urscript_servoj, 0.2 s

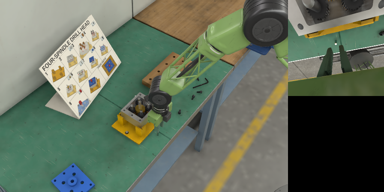R joints -17 45 103 -1 31 25, 830 230 58, 1 0 -100, -13 -99 0, 20. Torso joints 657. Base. Camera 501 977 1202, 31 -58 -75, -88 -48 0
servoj([-0.2921, 0.7936, 1.8013, -0.0098, 0.5433, 0.4354])
rq_move(206)
set_torso([0.657])
set_base([0.000, 0.000, 0.0000])

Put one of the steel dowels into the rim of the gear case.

servoj([-0.2916, 0.8047, 1.8049, -0.0082, 0.5309, 0.4326])
rq_move(207)
